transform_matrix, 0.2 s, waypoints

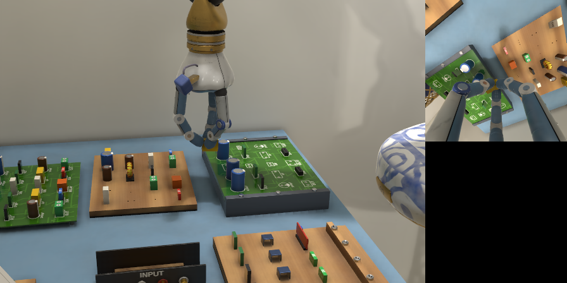R 516 -30 99, 1 2 -100, 55 -84 -1, 6, tips 0 -12 145, 8 4 144, -10 7 145. Base. Camera 604 848 455, -11 -92 -38, -99 11 1
matrix: 0.838 0.546 0.014 0.516 0.545 -0.838 0.021 -0.030 0.023 -0.011 -1.000 0.099; gripper: 0.006; thumb: 0.000 -0.012 0.145; index: 0.008 0.004 0.144; middle: -0.010 0.007 0.145
base: 0.000 0.000 0.000

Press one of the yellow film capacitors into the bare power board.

matrix: 0.990 0.140 0.006 0.481 0.140 -0.990 0.024 -0.032 0.010 -0.023 -1.000 0.099; thumb: 0.000 0.006 0.134; index: -0.011 -0.006 0.131; middle: 0.011 -0.009 0.128
